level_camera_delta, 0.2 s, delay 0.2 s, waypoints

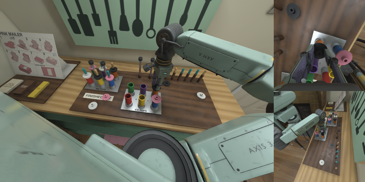R 111 376 336, 0 100 0, 16 0 -99, 30. Base. Head 26 52. Camera 514, 0 79 62, 100 0 0

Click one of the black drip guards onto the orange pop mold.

R500496500499500501501 B500500500
